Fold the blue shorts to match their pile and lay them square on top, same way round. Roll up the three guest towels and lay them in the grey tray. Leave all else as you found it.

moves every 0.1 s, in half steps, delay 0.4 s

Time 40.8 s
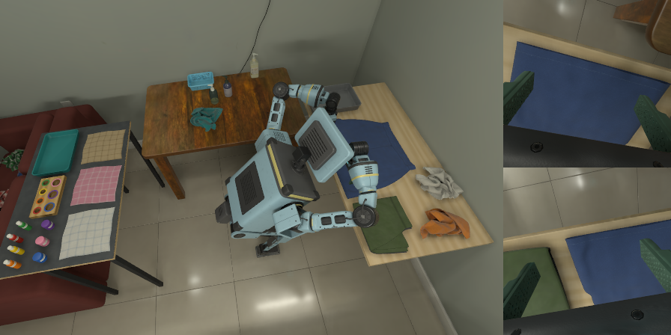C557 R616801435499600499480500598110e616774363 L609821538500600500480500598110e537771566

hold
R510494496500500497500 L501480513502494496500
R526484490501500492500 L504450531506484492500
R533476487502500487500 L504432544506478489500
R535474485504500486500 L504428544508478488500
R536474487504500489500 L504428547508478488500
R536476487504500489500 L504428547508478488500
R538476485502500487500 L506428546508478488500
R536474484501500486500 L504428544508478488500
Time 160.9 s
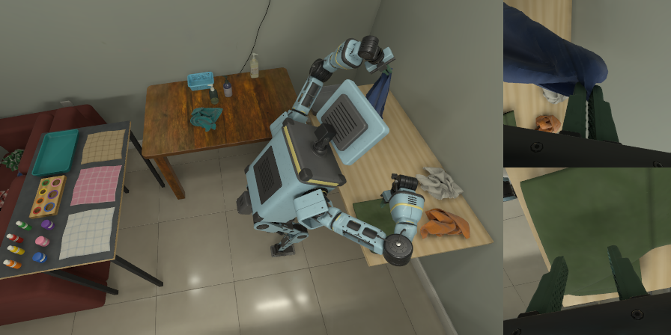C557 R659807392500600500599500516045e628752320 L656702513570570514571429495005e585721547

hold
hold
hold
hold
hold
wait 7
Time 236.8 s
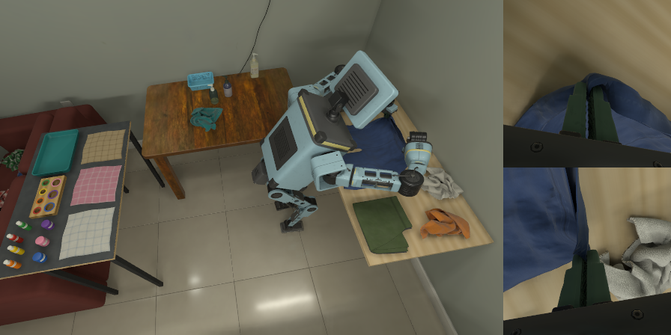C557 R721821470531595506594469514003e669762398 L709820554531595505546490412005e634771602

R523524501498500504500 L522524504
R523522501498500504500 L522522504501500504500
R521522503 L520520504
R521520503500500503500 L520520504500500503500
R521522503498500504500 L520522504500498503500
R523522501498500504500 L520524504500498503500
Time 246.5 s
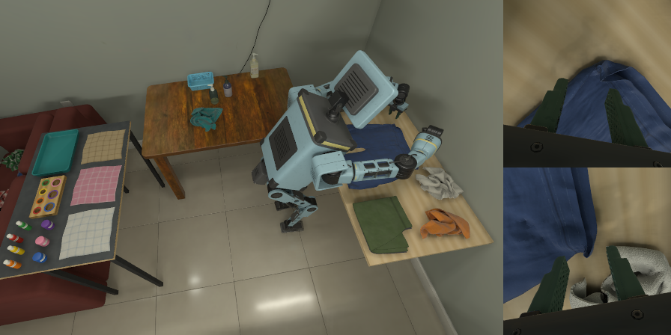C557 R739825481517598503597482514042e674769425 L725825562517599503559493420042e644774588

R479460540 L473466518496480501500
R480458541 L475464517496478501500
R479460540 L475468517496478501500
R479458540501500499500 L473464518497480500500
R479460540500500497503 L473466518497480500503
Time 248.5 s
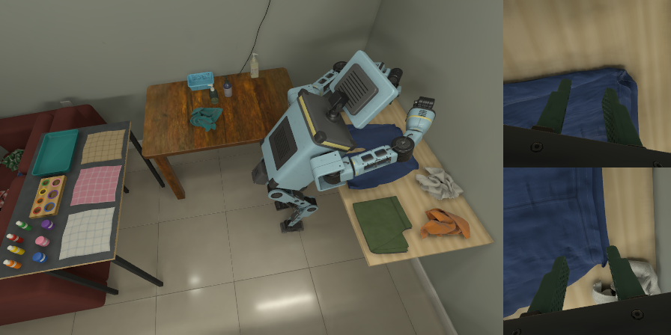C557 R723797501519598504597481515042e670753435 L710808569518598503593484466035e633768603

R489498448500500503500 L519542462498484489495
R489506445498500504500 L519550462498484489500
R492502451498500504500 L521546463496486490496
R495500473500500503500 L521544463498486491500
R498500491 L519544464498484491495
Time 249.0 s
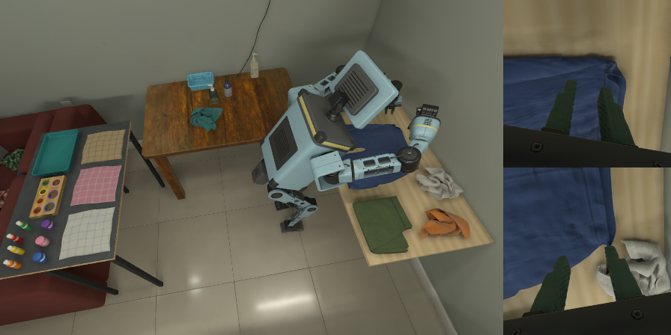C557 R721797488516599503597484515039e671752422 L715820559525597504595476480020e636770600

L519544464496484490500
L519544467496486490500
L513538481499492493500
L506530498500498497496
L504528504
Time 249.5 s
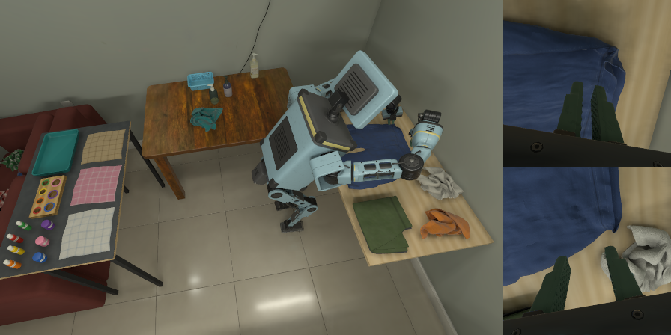C557 R719797480514599503598486515039e670752413 L720833549533594506594467495011e641778594

L505528506500500500495
L504528504
L505526506
L509516510
L513506518
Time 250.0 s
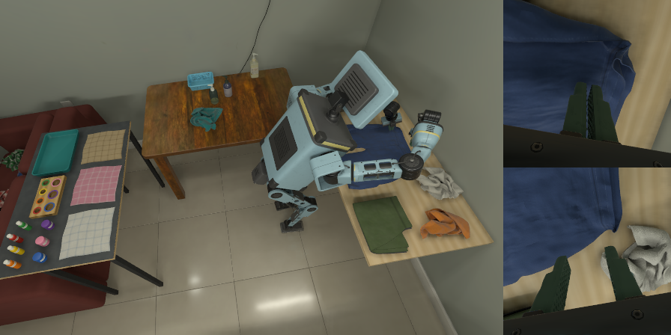C557 R719797480514599503598486515039e670752413 L723843546537593506593463500000e642784590

L516500521
L517500519
L516500518
L516500518
L516500518
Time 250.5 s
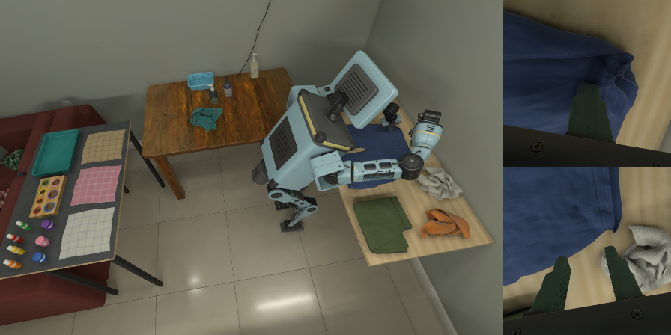C557 R719797480514599503598486515039e670752413 L726847549537593507593463500000e643786589

L514502519
L516500521
L517500519
L517500519
L514502522
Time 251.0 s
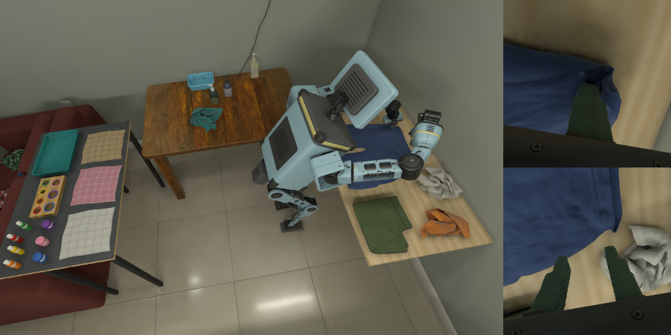C557 R719797480514599503598486515039e670752413 L730847554537593506593463500000e643786588

L513500523
L514500522
L514500522
L514502522
L514502522
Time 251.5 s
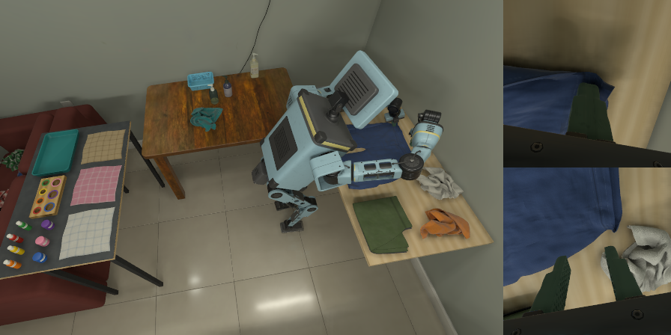C557 R719797480514599503598486515039e670752413 L734847560537593506593463500000e644787587

L514500522
L514500522
L514498522500500500510
L507478520500500500507
L502456517500500500507
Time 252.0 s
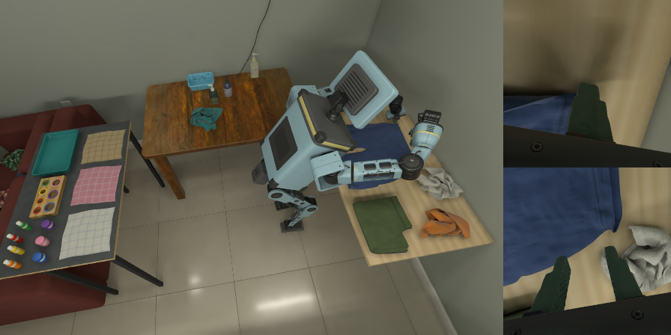C557 R719797480514599503598486515039e670752413 L738847566537593506593463500000e645787585

L496446517e496466517
L496446517500500500504
L496446517
L496452514
L498470510
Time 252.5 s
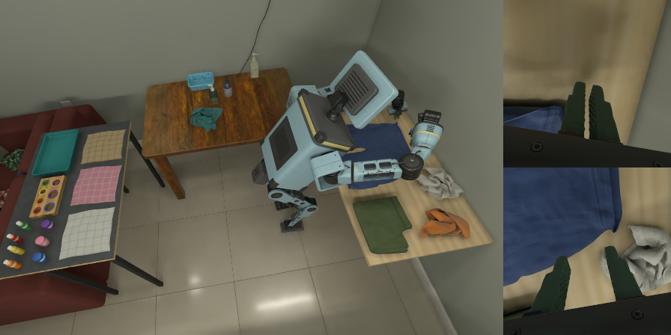C557 R719797480514599503598486515039e670752413 L741841572537593506593463500007e645785584

hold
hold
hold
hold
R509508492500508503500 L475482496501504504508
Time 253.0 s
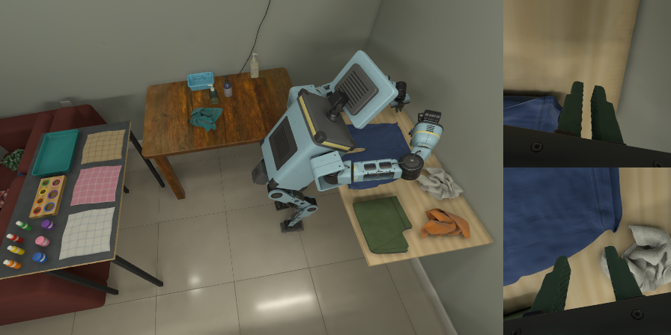C557 R719797480514599503598486515039e670752413 L740829575537593506593463500011e644778588

R518518484501518504500 L448464490502508509515
R520522480501522504500 L440456489502510511500
R520520480501520504500 L438458488502512514507
R521520481501520504500 L440458486501512513500e477472531
R521522481501520504500 L441456488501510513507
R520522480501520504500 L440456489501510513500
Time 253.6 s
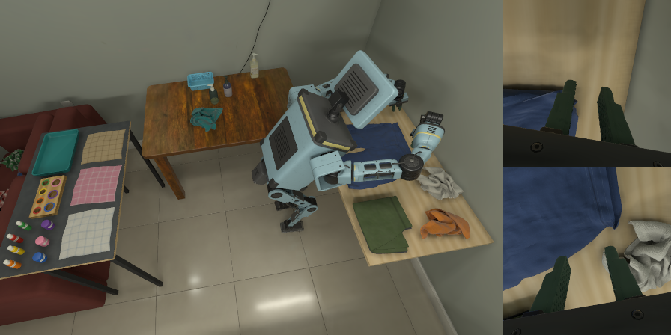C557 R722800477512599502599488504039e671754413 L731823574532595506595468495026e640775594

R518520481501520504500 L439460485501510513500
R516516485501518504500 L439478471502512511500
R512512489500514503500 L442496452499514508500
R510510491500512503500 L444506443499512508500
R510510491500512503500 L444508443499512508500e497494503
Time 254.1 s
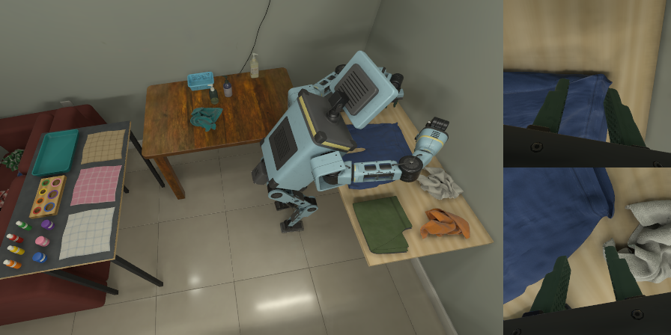C557 R727805472508600501599493487039e672757413 L716813570523597504596478485039e635770601

R510510491501512501500 L443506441501514507500
R509510489500514500500 L443504444501512507500
R509512489499514501500 L443506444499512508500
R510512491500512503500 L443506444498514507500
R510510491500512503500 L444508443498514507500
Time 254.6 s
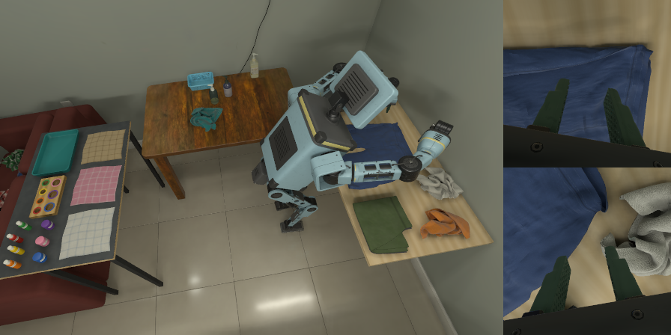C557 R731809469505600501596496474039e672759415 L700812557516599503595486473039e632769604

R510510491500512503500 L444508443499512508500
R510510491501512501500 L443506444499512508500e514494482
R510510491501514501500 L444506445501512507500
R509510489500514503500 L443506444501512507500
R508512491500512503500 L444506443499514508500
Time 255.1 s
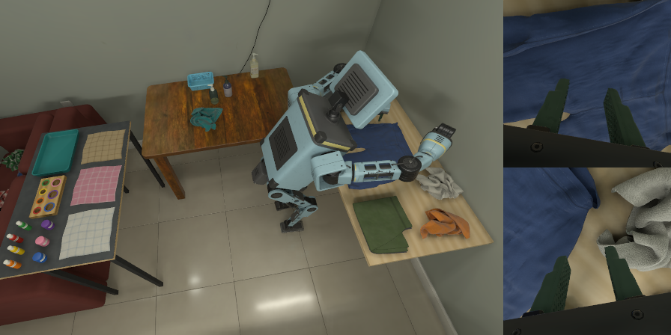C557 R733812466503600500592497462039e673761416 L684814541509600501592492462039e633769603

R510512491499512501500 L445506444499514508500
R509510492499512501500 L447506448498512507500
R506504495 L467504468498506504500
hold
hold
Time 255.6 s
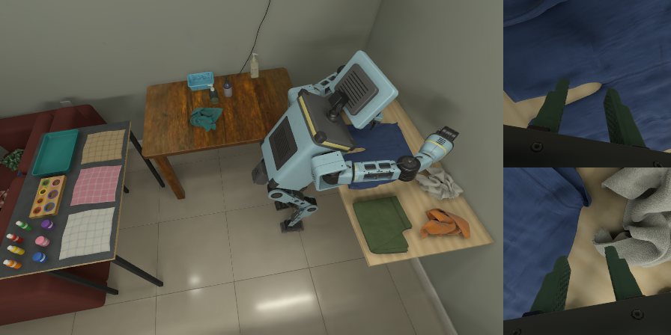C557 R736815464501600500587500451039e673763418 L668815526503600501587498451039e638769597

hold
hold
R500500500
B500499507
L500500500 B501498519
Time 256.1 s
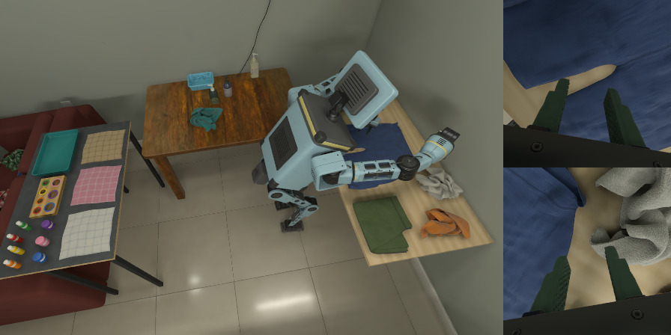C557 R737816463500600499585500447039e673764419 L663816520500600500585500447039e640769593

B503496532
B504495543
B504494553
B505492562
B506491569
B506492572
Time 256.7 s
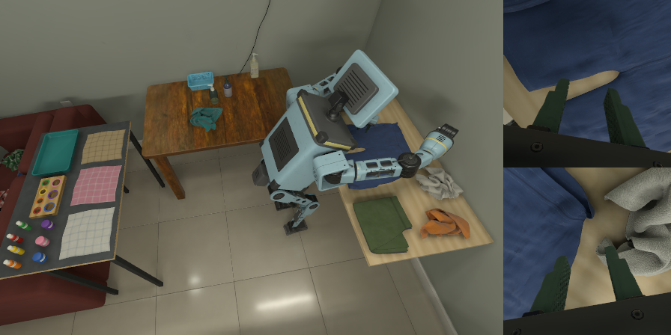C557 R739815471500600500588500452039e677764424 L661816525500600500588500452039e635769597

B506492574
B506491573
B506491570
B506492564
B505494556
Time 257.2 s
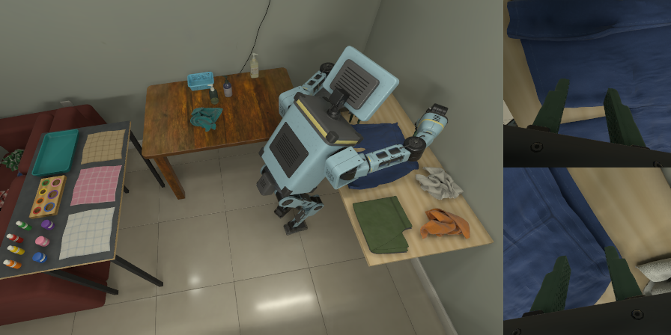C557 R740816510500600500597500474039e692764450 L652816543500600500597500474039e609769607

B504495547
B503496536
B501497524
B500499511
hold
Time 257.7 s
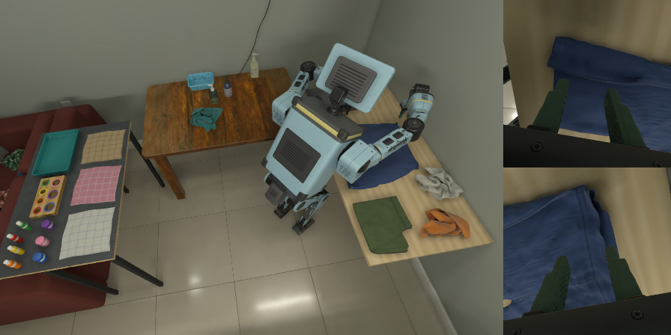C557 R731816551500600499600500500039e700764480 L637816560500600500600500500039e580769611

hold
hold
hold
hold
R500508500500486500500 L499510496
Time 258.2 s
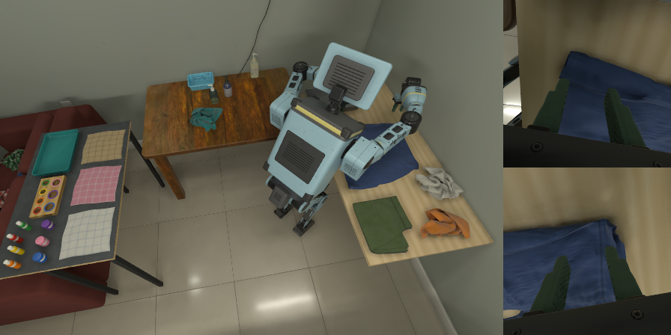C557 R726816563501600500600500508039e700764490 L632816565500600500600500508039e570769611

R500516500500472500500 L498520494500502500500
R500520500500466500500 L498522494
R499520501500468500500 L498522494
R499520501500468500500 L498524491
R501520501500466500500 L498522491500502500500
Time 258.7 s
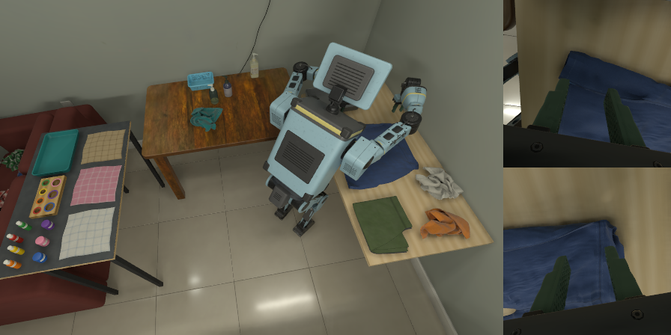C557 R726817563500600500599500515039e700764490 L632818564500600500600500508039e571770611

R501520501500466500500 L499520493
R500520500500468500500 L499522493500502500500
R499518501500468500500 L496524493
R500518500500468500500 L496522493500502500500
R499520501500468500500 L498522494
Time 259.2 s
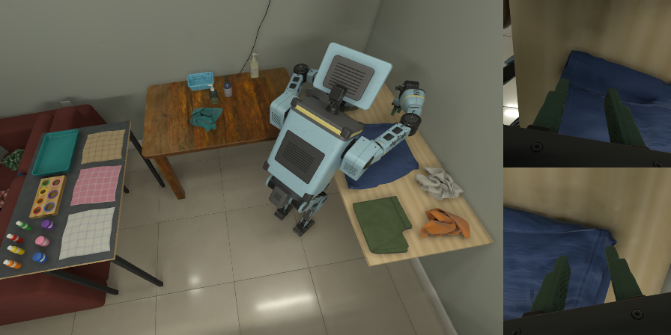C557 R726822563500600500589500545039e701767490 L631824562500600500600500506039e571773611

R500520500500468500500 L499522493
R500520500500468500500 L499522493500502500500
R501518501500468500500 L498522491
R500518503500466500500 L496522493
R499520501500468500500 L498522494500502500500
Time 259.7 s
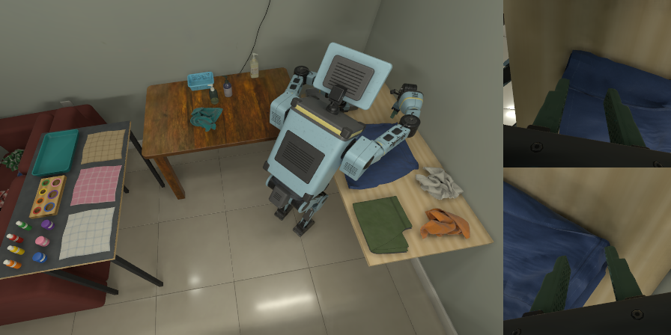C557 R725828563500600500571500571039e701770490 L630830560500600500600500505039e572777611

R499520501500468500500 L499522493
R500520500499468499503 L499522493
R500518500499468499500 L496522493500502500500e501506499
R499518501500468500500 L496522493
R499520501500466500500 L499520493
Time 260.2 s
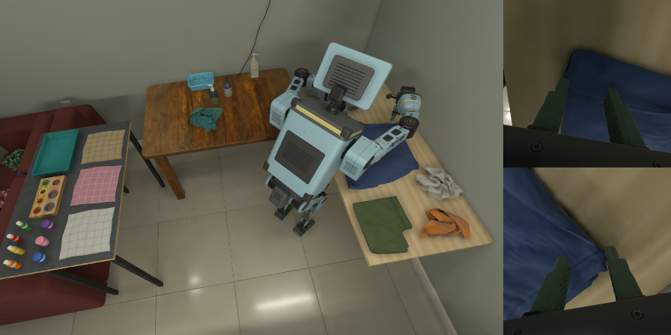C557 R725833563500600500545500589039e701773490 L630836558500600500600500503039e573781610

R500520500500466500500 L499522493
R501520501500468500500 L499522493500502500500
R501518501500470500500 L498520494
R499510501500482500500 L499512496
L499504499500500500497
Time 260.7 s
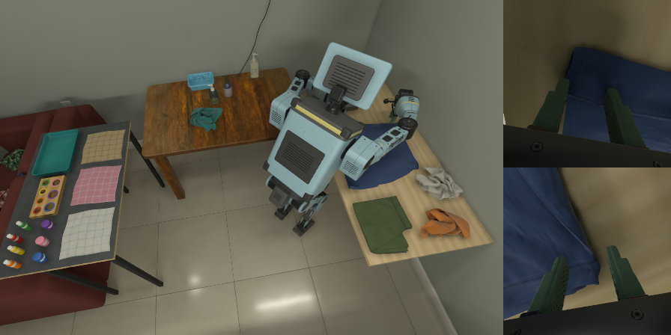C557 R725839564500600500512500599042e701777490 L629843556500600500600500502039e574784609

R500500500 L500500500500500500508
L500500500
hold
hold
hold
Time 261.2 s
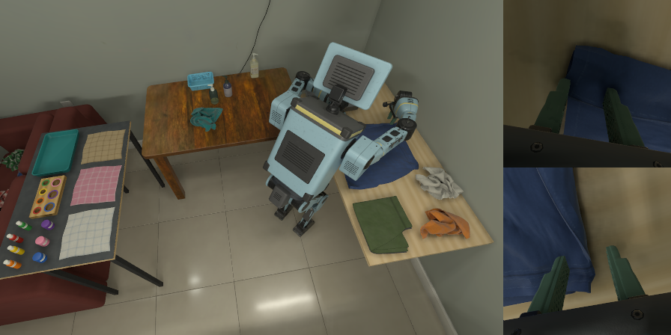C557 R725841564500600500497500600042e700778491 L629846555500600500600500501036e574786609

R500508500 L500502500
R501516499 L503504500
R501520499 L504506502
R503520497
R503520497499498501500 L503504500499500499500
R503518497 L503504500
R500510500
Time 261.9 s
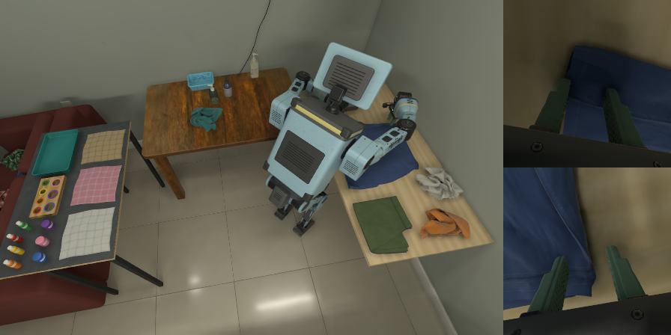C557 R725844564500600500498500600042e700779491 L629846555500600500600500501037e574786609

L500502500
hold
hold
hold
R501502499 L500502500
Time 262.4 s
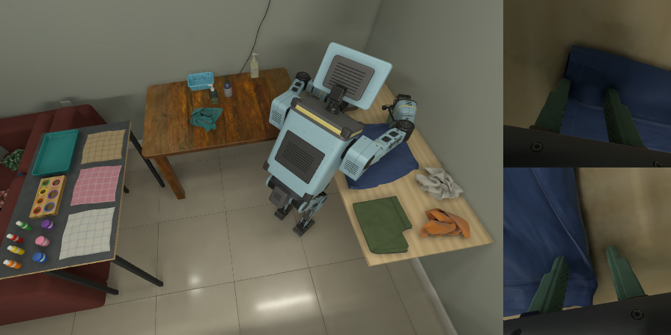C557 R726848563500600499497501600042e700782492 L630847556500600500600500501037e574787609

R501504499 L500504500
R500506500 L500506500
R499506501
R500506500 L500504500
R500504500 L500506500
R500504500
R500506500
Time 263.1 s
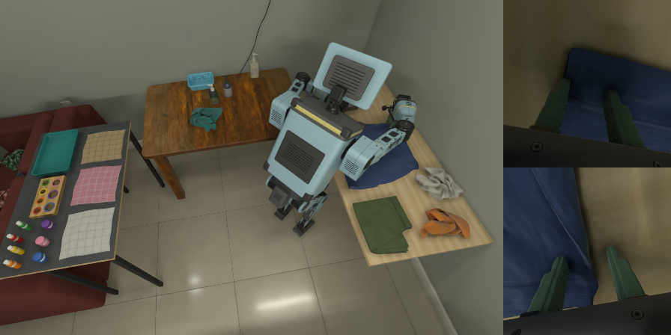C557 R726849563500600499497501600042e700782492 L630848556500600500600500501037e574787609

R500506500
R500506500
hold
hold
hold
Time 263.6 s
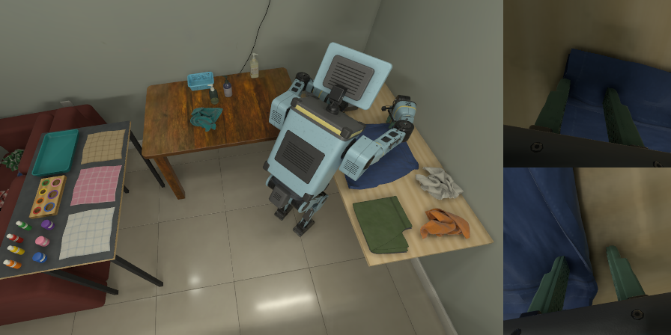C557 R726850563500600499497501600042e699783492 L630848556500600500600500501037e574788609

hold
R500506500500500500491 L500506500500502500496
hold
R500506500501500501487 L500504500500500500493
L497504500
R500506503501500499494 L497506500500500500494
hold
R501506501500500500494 L499504501500500500494
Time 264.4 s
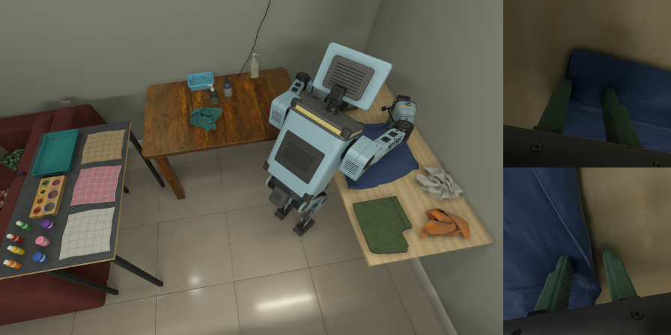C557 R726850563500600499497501600028e699783492 L630848555500600500600500501028e574788609

hold
R500506500501500501494 L499504501500500500493
L497506500
R501506501500500500494 L497506500500500500494
R501506501500500500494 L497504500499500501494
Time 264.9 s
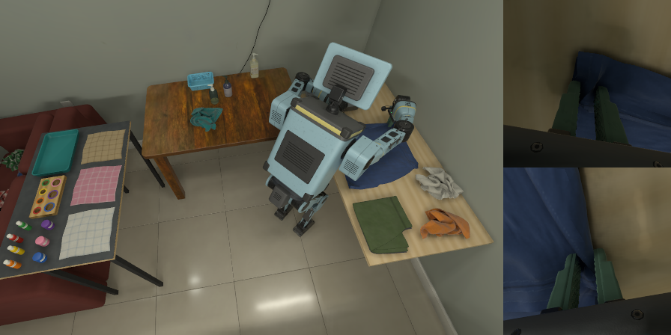C557 R726850563500600499497501600017e699783492 L629848555500600500600500501017e574788609

L499504501499500501495
L499506501500500500495
hold
hold
hold
